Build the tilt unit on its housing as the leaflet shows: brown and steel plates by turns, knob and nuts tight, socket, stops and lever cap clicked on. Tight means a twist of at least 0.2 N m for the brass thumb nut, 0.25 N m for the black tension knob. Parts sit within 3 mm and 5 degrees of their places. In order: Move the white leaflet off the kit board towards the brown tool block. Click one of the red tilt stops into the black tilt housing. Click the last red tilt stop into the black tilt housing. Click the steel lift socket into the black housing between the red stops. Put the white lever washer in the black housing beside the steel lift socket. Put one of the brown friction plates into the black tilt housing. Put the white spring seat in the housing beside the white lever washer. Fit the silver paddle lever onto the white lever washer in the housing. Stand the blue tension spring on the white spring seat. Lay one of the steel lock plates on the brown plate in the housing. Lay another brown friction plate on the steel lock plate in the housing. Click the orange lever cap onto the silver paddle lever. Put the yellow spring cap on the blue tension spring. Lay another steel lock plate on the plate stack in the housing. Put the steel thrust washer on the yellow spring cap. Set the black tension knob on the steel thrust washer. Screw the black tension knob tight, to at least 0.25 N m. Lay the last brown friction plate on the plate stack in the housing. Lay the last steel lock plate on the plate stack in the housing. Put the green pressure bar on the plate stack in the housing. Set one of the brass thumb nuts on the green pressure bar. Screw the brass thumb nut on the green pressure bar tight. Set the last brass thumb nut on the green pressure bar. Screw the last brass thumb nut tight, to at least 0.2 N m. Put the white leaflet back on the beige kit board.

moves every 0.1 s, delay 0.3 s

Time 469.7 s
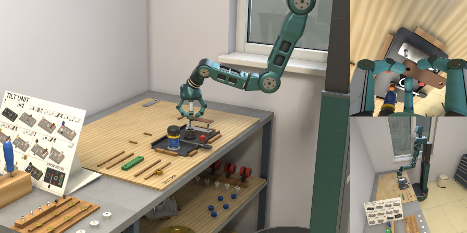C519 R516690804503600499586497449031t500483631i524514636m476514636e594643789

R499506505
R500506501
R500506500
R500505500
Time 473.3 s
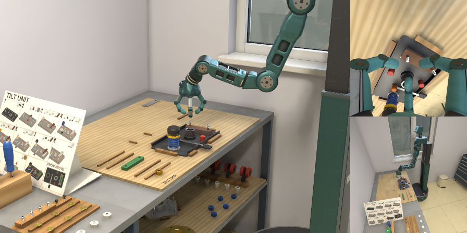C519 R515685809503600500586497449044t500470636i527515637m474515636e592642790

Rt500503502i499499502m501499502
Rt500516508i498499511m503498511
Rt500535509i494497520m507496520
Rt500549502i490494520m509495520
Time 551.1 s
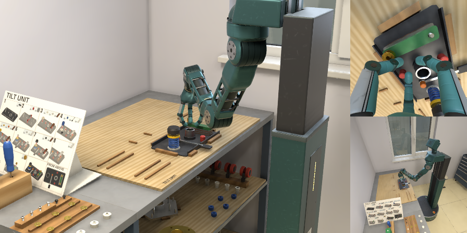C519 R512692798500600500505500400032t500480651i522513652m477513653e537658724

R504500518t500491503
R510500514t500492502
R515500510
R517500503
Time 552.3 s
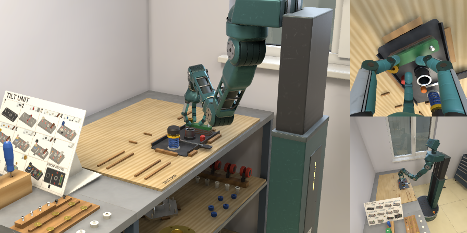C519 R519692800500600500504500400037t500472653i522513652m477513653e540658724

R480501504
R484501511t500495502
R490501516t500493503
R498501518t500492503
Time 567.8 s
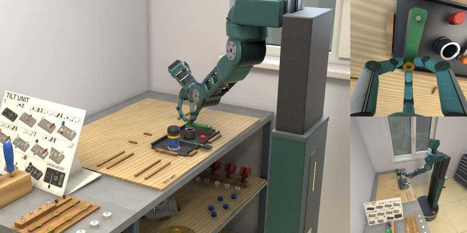C519 R515691809500600499441500419026t500478652i518511651m482511652e529646736

R501500499500452500500m498501500
R501500500501464501500t500499501i502501501
R500500501501483501500t500499501
hold
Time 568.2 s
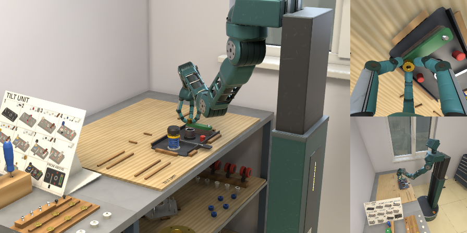C519 R515692809501600500506500400028t500477652i519511652m480511652e536652732

hold
hold
hold
R501500499
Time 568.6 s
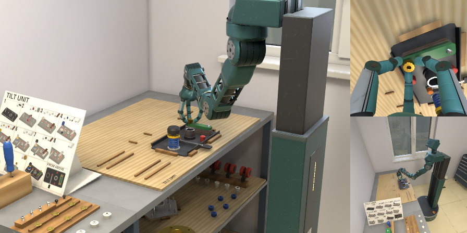C519 R515692809500600501514501401030t500477653i520512652m480512652e537653731

R501501499
hold
hold
Rt500501500
Rt500505500i497498501m504498500
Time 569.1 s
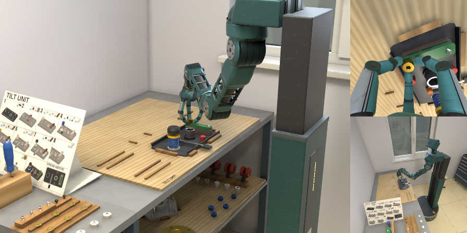C519 R515692809500600501513501401030t500477653i520512652m480512652e537653731

Rt500505500
Rt500505500i496498500m504498500
Rt500501500i495497500m504497500
R500500499i495497500m500500499
Rt500503499i498499499m502499499
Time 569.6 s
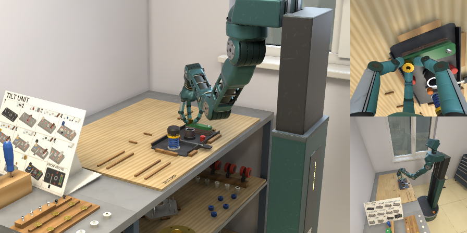C519 R515692809500600501513501401023t500481653i517510653m482510653e537653731

Rt500515493i485491491m516490491
Rt500523488i476486483m526485484
Rt500523488i475486483m526485483
Rm526485483
Rt500524487i473485481m529483480
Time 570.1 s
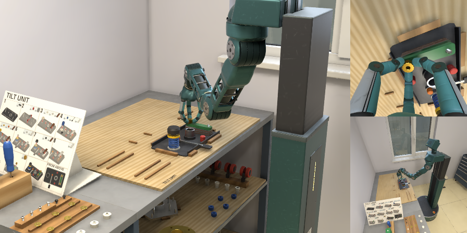C519 R515692809500600501513501401018t500483652i514508652m484509652e537653731

Rt500526484i471483477m532481476
Rt500529482i468481474m534480473
R499499499499510500500m534480473
R499499499499526500500
R499499499500537499500m534479472
R499499499500540499500
R499499499500540500500
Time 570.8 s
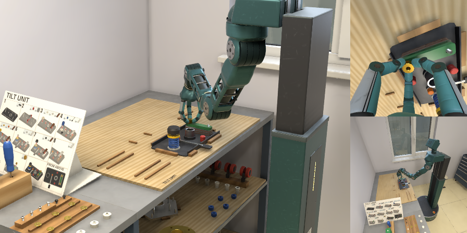C519 R515692809500600499497499400017t500483652i514508652m484509652e536652731

R499499500500540500500
R499499500501531499500
R499499500501516499500
hold
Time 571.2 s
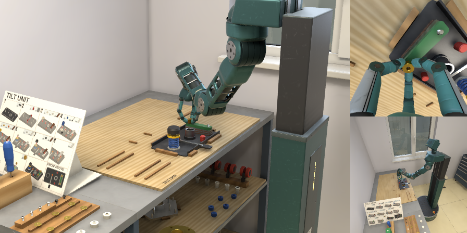C519 R515692808500600499449499414017t500483652i514508652m484509652e531648735

Rt500528483i468482474m534479473
hold
R499499500500511500500
R499499500500526500500
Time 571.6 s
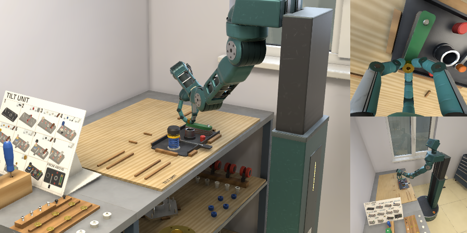C519 R515692808500600500433500426017t500483652i514508652m484509652e529646736

R499499501500537500500
R499499501500541500500
R500499501500541500500
R500499502500539500500
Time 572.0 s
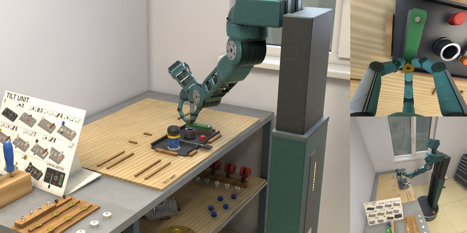C519 R515692808500600500414500449017t500484652i514508652m484509652e527641740

R500499502500532500500
R500499502500518500500
Ri468482474m534479473
R501499501i468482474m534479473
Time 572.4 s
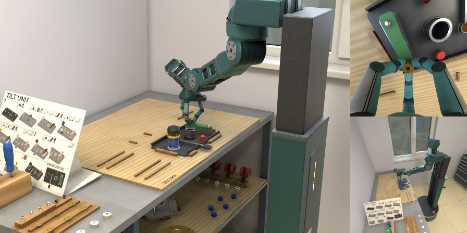C519 R515692808500600500400500501017t500483652i514508652m484509652e524627748

Ri468482474m534479473
Ri468483474m534479473
Rt499528483i468483474m534479473
Rt500516492i480489488m521487488
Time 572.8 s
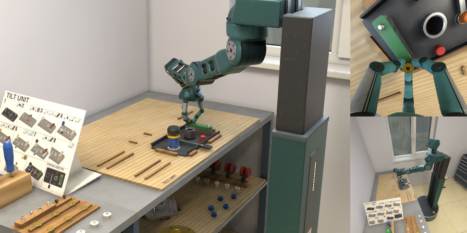C519 R515692808500600499400500503018t500483652i514508652m484509652e524625749

Rt500502499i498499499m502499499
Rt500499500i501500500m499500500
Rt500499500i501500500m499501500
Rt500499499i500500499m499501499
Rt500498499i501500499m498501499
Rt500493500i506504500m494504500
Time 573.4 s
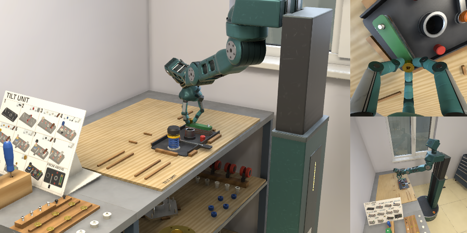C519 R515692808500600500400500504023t500481653i517510653m482511653e524625749

Ri508504500
Rm497502500
Rt500498500i502501500
hold
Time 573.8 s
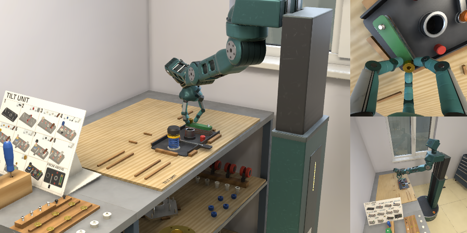C519 R515692808500600500400500504034t500475652i521512652m477513652e524625750

hold
R500488500
R497477500500498500500
R482473499500490500500
R465477497501482500500
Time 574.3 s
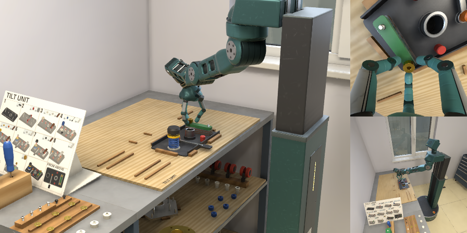C519 R515692808500600500400500504037t500473652i524514652m477514652e524625749

R453482495502476500500
R449488492502473500500
R447492490502472500500
R448493488502472501500
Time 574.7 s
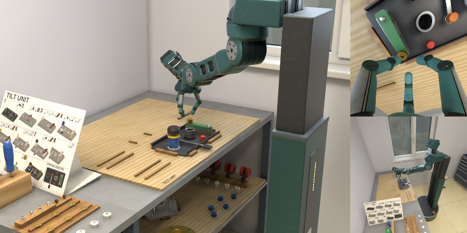C519 R505681808499600501401500486037t500473652i524514652m477514652e518625746

R449494486502472501500
R449495484502472501500
R449496482503473501500
R449496481503473501500
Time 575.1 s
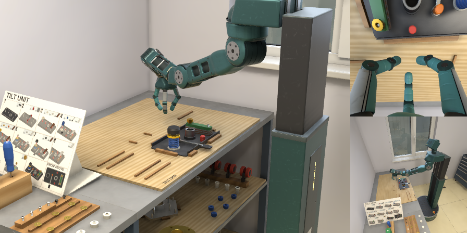C519 R481677803498600503417500444037t500473652i524514652m477514652e508626739

R451497478502473501500
R452496477502474501500
R453497474503474501500
R453496473503474501500
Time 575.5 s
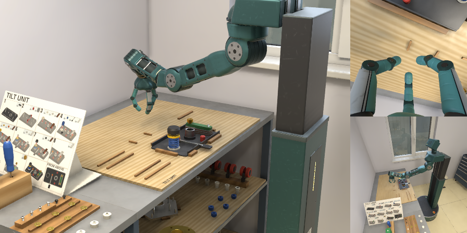C519 R462676796496600505442502419037t500473652i524514652m477514652e500626732

R455497471502474501500
R456497470502475501500
R457498468503475501500
R458497466503475501500
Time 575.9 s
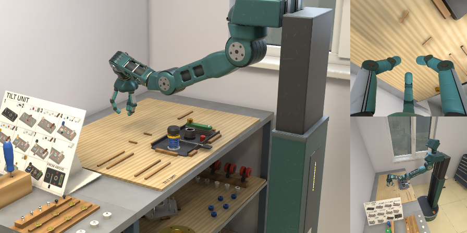C519 R439674783493600507481505402037t500473652i524514652m477514652e493626724

R460497464503475501500
R461497463502475501500
R462498462502475501500
R464497461503476501500
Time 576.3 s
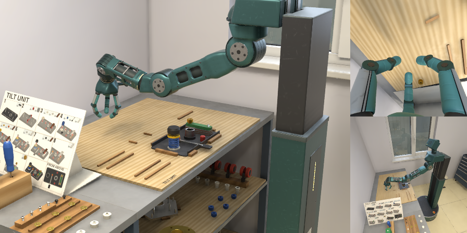C519 R424673771490599508513509401037t500473652i524514652m477514652e488626716

R465497459503476501500
R467496459503477501500
R472495463502479501500
R479495470501483501500
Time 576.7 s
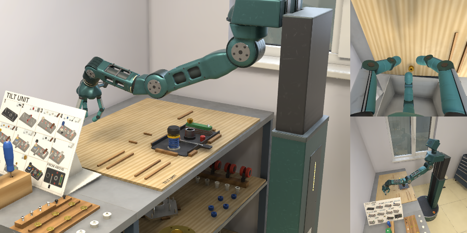C519 R406672753487599508551513415037t500473652i524514652m477514652e483624708

R488497483501491501500
hold
hold
hold
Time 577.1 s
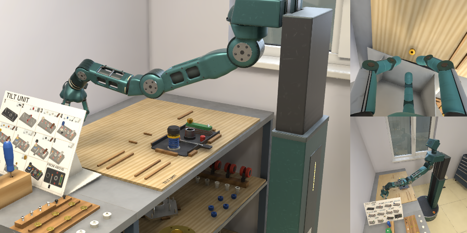C519 R397670740485599507570516430037t500473652i524514652m477514652e481622703

hold
hold
R500499501
hold
